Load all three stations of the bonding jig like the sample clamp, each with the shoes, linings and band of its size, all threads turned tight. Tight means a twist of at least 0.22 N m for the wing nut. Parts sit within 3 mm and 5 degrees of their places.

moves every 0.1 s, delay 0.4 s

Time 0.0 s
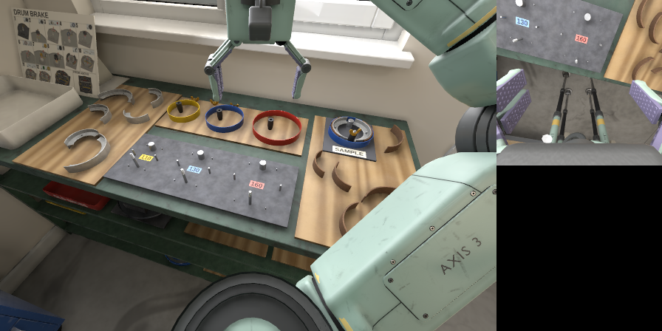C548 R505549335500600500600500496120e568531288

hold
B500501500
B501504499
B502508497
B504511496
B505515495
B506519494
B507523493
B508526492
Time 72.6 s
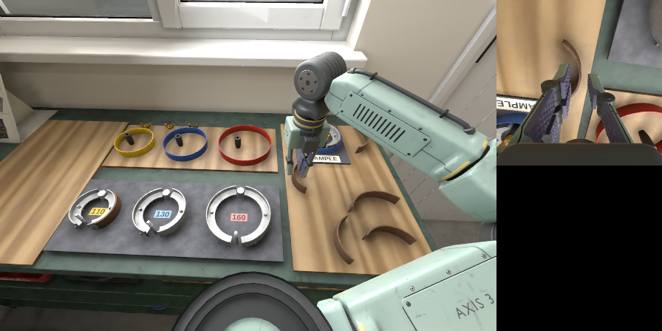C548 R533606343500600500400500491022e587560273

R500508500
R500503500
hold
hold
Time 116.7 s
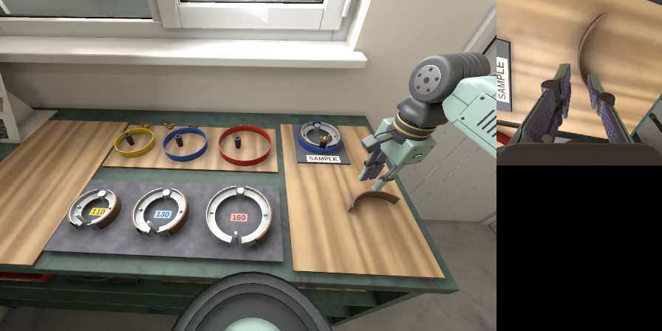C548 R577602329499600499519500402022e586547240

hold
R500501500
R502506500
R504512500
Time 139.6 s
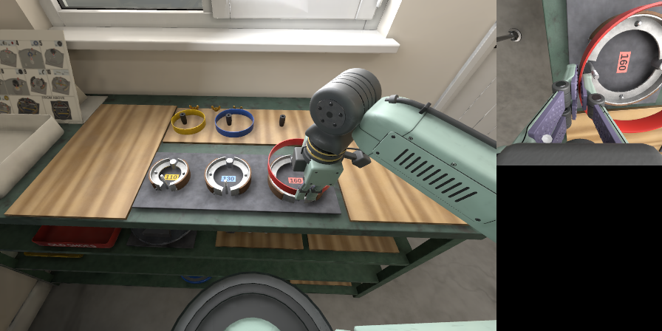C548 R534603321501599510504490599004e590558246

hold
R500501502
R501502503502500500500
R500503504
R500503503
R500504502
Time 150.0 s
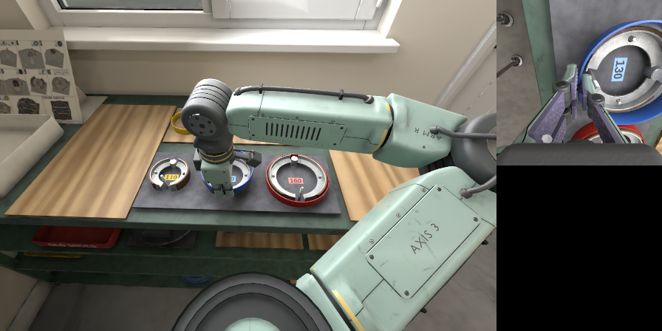C548 R486608328500599511504489599004e573549296

R500505500
R500505500
R500505500
R500504500
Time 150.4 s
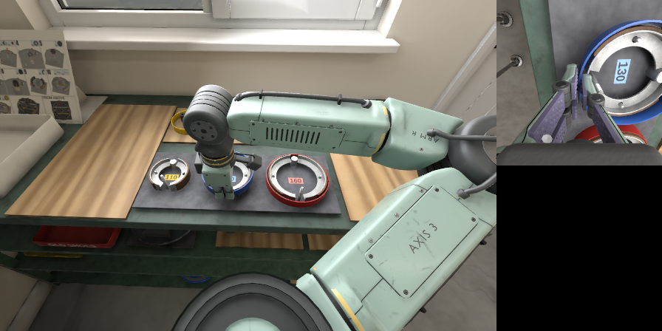C548 R486610328500599511504489599004e573550296

hold
hold
R500502500500500500510
R500502499500501500503
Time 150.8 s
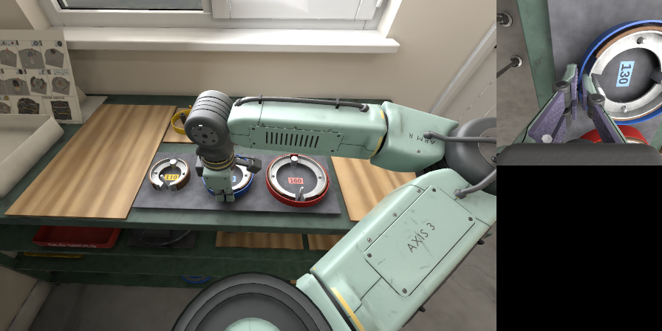C548 R486613328500599511504489599004e573551297

hold
R500500501
R500492501e499492497
R500482500
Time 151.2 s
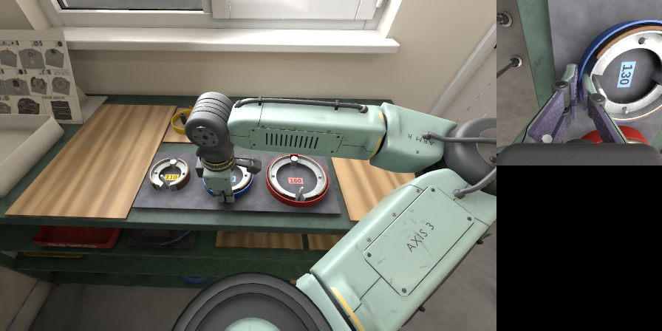C548 R486613327500599511504489599006e573551297

R500467499
R499456499500500500510
R495457503
R489462512
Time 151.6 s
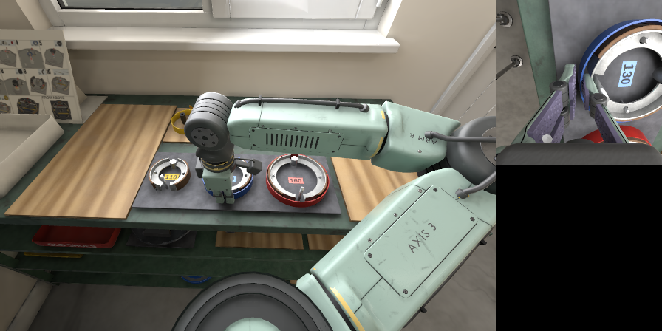C548 R487612327500599511504489599008e573550296

R479470529501500500500e476481521
R473485545500500499500e468490534
R471500552498500499500e466512544
R470501553498500500500e463517543
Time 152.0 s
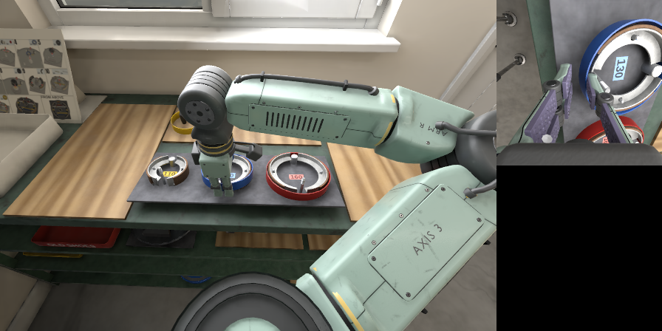C548 R485600329500600509504491600017e571546297

R469501553498500500500e460510537
R469501553499500500500e459504531
R469501553499500500500e456504529
R469501552499500500500e454505526
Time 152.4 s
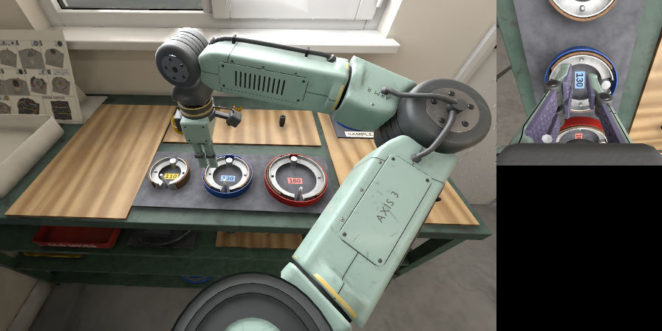C548 R473596350500600506504494600018e556547313

R469501553499500500500e450505524
R470502552499500501500e448504521
R472506547499500501500e450503516
R477512540499500500500e455506512
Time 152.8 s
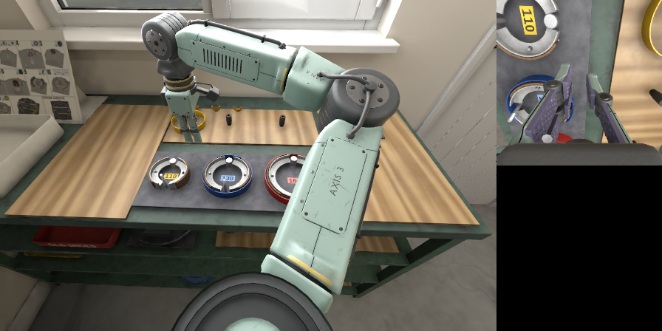C548 R462596369501600503504497600018e543548323

R486518525
R493522513
R498516504
R499506501
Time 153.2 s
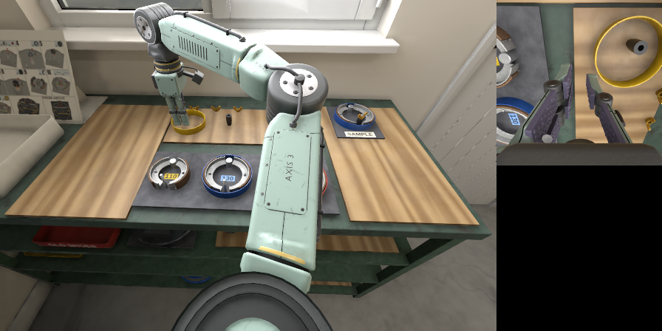C548 R449598391500600499504501600018e516551334

hold
hold
R501509500
R501518500
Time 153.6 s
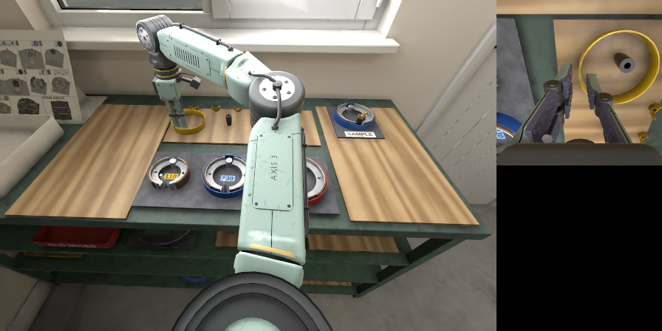C548 R447605395500600500504500600018e513555335

R501523500
R501520501500500500482e504506500
R501512500e502503500
hold
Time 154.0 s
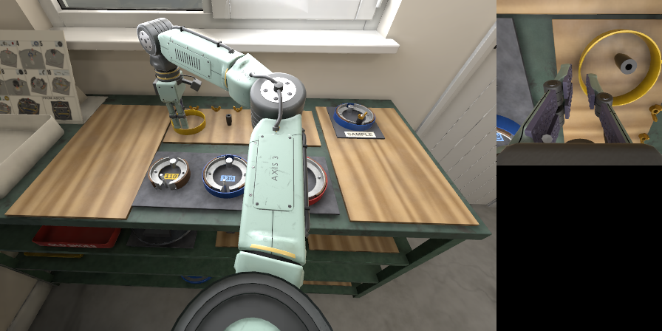C548 R447608395500600500504500600018e514557335

hold
hold
hold
hold
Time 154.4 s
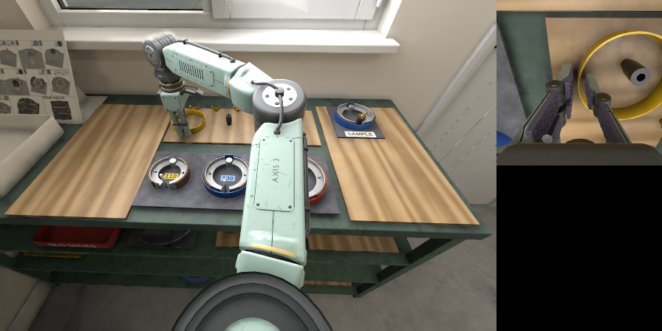C548 R447614395500600500504500600008e515559336

hold
R500498500
R500490500
R500480500501500500500
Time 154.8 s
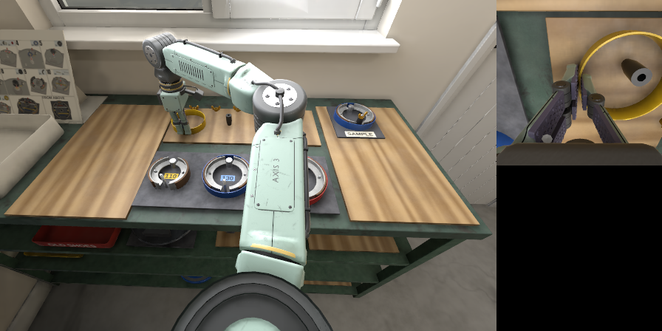C548 R447614395500600500504500600004e515559336

R499464499502500500500
R500453496503500500500e499475494
R500458484503500500500e509474491
R500470469503500500500e519478490
R499486454502500500500e527485489
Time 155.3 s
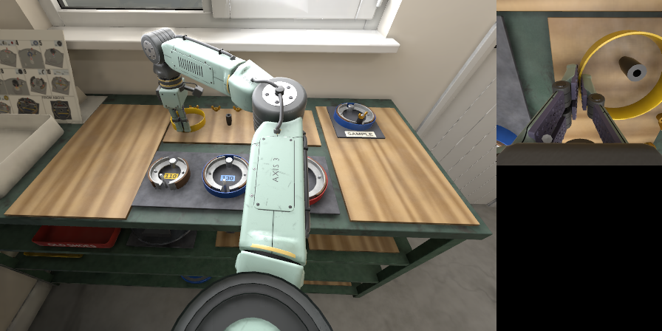C548 R447608395500600500504500600004e515555335

R498495444502500500500e529488488
R498499439502500500500e528490488
R499500439501500500500e523490488
R499501439501500500500e519500493
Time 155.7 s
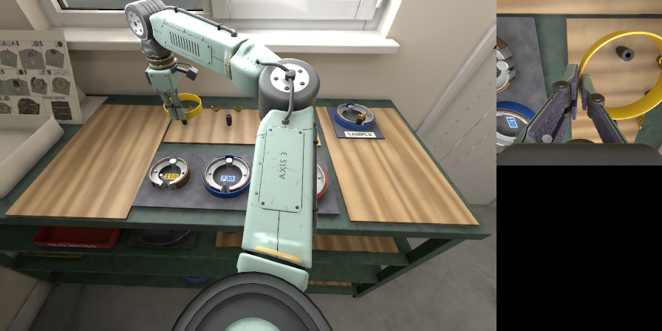C548 R447593386500600505504495600004e522546331

R499501439501500500500e514507497
R499500439501500500500e510502497
R499501441501500500500e506495495
R499510454e503496497
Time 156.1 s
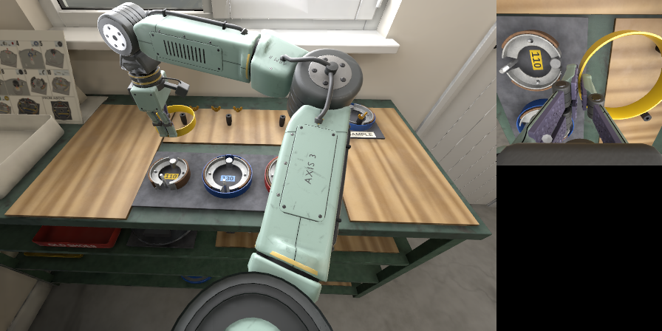C548 R447592360500600508504492600004e532543326

R499519471500500500500e501502500
R499525486e500508503
R499524496e500510504
R500515500
